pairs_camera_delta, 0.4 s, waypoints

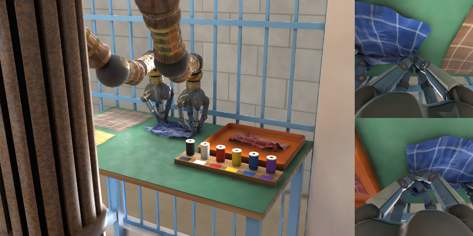R 69 44 1733, 2 94 33, -24 -32 92, 3, tips 0 -5 181, 14 5 179, -4 18 176, -10 3 180. L -72 3 1834, 10 89 44, -96 20 -18, 0, tips 0 7 182, 10 -1 184, -1 -11 184, -10 -1 182. Base. Camera 618, -2 -94 -33

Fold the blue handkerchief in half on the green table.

R: position x=-1 y=-11 z=-4 rotation rx=+1.7 ry=+0.3 rz=-0.9 grip=-3 thumb thumb_x=+0 thumb_y=+30 thumb_z=-20 index index_x=-37 index_y=-5 index_z=-27 middle middle_x=+3 middle_y=-31 middle_z=-21 ring ring_x=+37 ring_y=-3 ring_z=-30 | L: position x=-2 y=-6 z=-5 rotation rx=+0.1 ry=+0.0 rz=-0.1 thumb thumb_x=+0 thumb_y=-33 thumb_z=-22 index index_x=-48 index_y=+1 index_z=-34 middle middle_x=+1 middle_y=+47 middle_z=-34 ring ring_x=+42 ring_y=+1 ring_z=-33 | base forward=+0 left=+0 turn_left=+0.0
